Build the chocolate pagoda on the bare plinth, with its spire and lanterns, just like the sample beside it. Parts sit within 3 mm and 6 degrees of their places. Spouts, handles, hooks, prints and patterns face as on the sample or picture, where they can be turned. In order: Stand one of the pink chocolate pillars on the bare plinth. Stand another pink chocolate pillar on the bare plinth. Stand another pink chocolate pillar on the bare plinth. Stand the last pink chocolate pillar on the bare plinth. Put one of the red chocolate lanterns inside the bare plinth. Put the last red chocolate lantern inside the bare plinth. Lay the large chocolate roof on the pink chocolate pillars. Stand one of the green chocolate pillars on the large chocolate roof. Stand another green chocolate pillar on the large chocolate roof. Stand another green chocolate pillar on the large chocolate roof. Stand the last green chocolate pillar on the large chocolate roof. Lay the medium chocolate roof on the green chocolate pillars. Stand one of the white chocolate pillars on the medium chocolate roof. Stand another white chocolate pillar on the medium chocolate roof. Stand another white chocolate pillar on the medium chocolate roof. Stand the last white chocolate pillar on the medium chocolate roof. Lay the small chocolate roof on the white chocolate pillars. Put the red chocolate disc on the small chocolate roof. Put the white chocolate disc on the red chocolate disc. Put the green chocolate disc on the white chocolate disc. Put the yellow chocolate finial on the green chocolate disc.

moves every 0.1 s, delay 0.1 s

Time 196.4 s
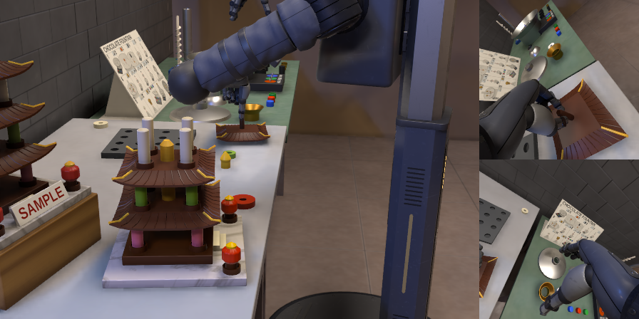C520 R513560724500600500406500533096t515488623i521606624m504606625r487607622l472604602e608533748 L505620677500600500501500400001t515465624i517442626m506456568r490460561l479460555e477577577

L494477489m500500497r500499497l500499498
L490474481
L485471472m500500497r500499498l500499498e487480473
L483470466500501500500
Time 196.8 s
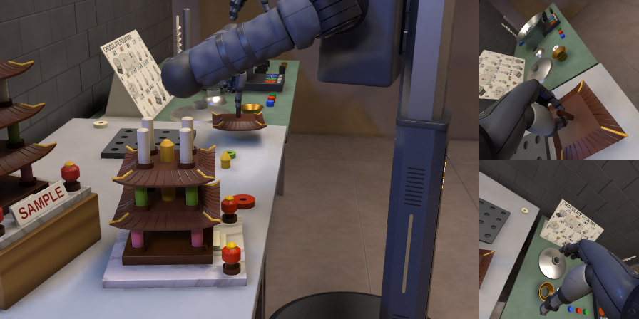C520 R513560724500600500406500533096t515488623i521606624m504606625r487607622l472604602e608533748 L502611671500600500501500400001t515465624i517442626m506456565r490459558l478459552e474572574

L482469461500502500500
L482471458m500499499r499499499
L482472457499502499500
L482473456499502499500
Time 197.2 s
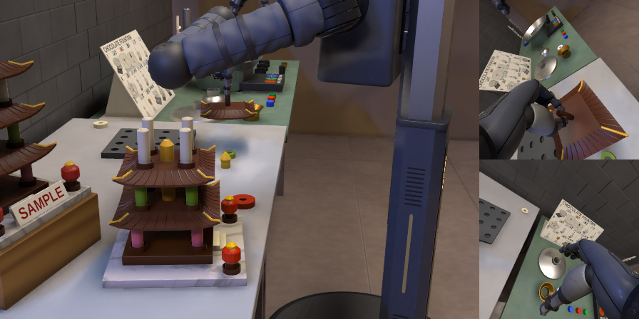C520 R513560724500600500406500533096t515488623i521606624m504606625r487607622l472604602e608533748 L495598654499600501499501400001t515465624i517443626m506455563r490458556l478459551e470563557

L483474455499502500500
L484475454499502500500
L484476453500502500500t503482493r500499499
L484477453500502500500
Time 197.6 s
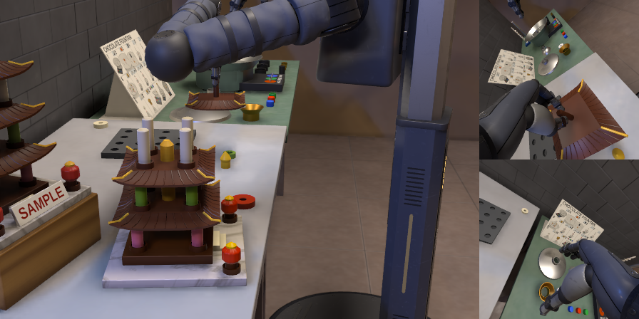C520 R513560724500600500406500533096t515488623i521606624m504606625r487607622l472604602e608533748 L488587635500600500496500400001t515465624i517443626m506455563r490458556l478459551e471555536

L485478452499502500500
L486478452499502499500
L487479451499502499500
L487480451t504483494
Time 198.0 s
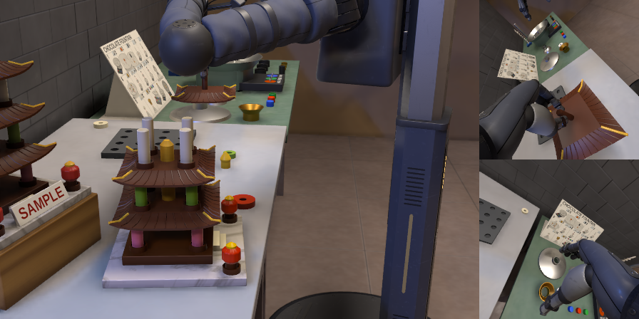C520 R513560724500600500406500533096t515488623i521606624m504606625r487607622l472604602e608533748 L482579617500600500494500400001t515465624i517442626m506455563r490457556l478459551e480548516

L488481450500501500500
L488482450
L489483449
L491483449
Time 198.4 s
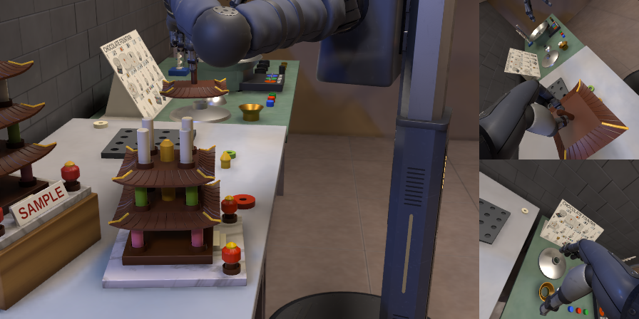C520 R513559724500600500406500533096t515488623i521606624m504606625r487607622l472604602e608533748 L477570593499600500492500400001t517465624i517442626m506455563r490457556l478459551e496541498

L492484449
L492485449
L492486448e536488483
L493486448
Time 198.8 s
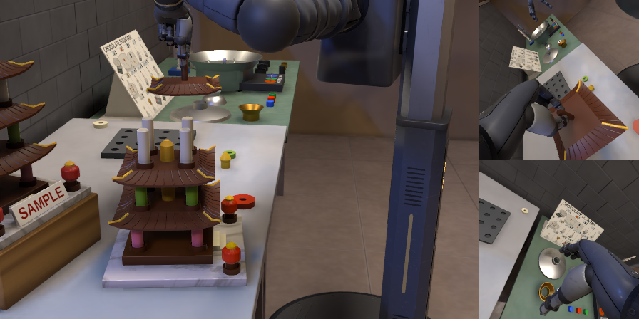C520 R513560724500600500406500533096t515488623i521606624m504606625r487607622l472604602e608533748 L473563571499600500492500400001t517465624i517442626m506455563r490457556l478459551e514533487

L494487447
L495489447
L496490447
L497491447
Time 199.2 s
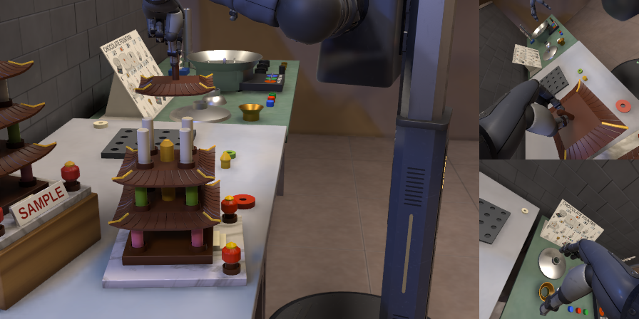C520 R513559724500600500406500533096t515488623i521606624m504606625r487607622l472604602e608533748 L471558548500600501492501400001t517465624i517442626m506455563r490457556l478459551e528529483

L498493446
L499494447e514499498
L500496449e512502498
L500499453t501483494
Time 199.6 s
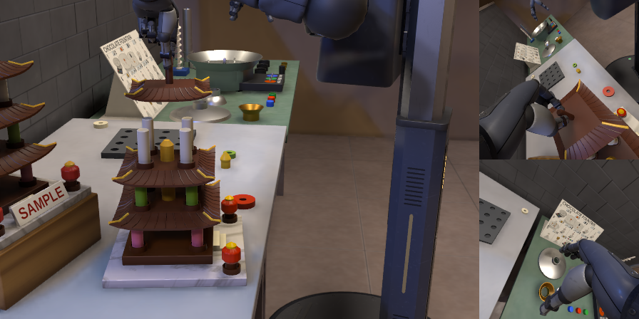C520 R513559724500600500406500533096t515488623i521606624m504606625r487607622l472604602e608533748 L471555525499600501492501400001t517465624i517442626m506455563r490457556l478459551e537527481

L501502458
L502504465
L502506472
L502508479
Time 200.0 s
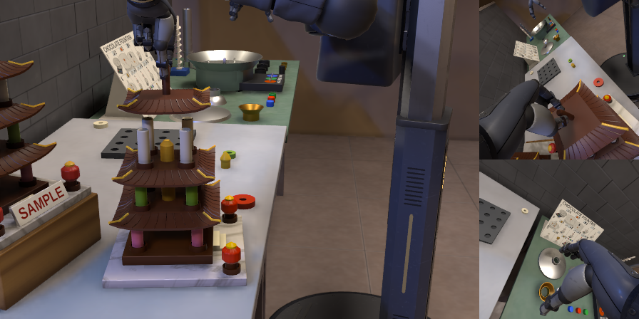C520 R513560724500600500406500533096t515488623i521606624m504606625r487607622l472604602e608533748 L471556508500600501492501400001t516465624i517442626m506455563r490457556l478459551e541527481

L501509487
L501509493
hold
L500501500499500500500
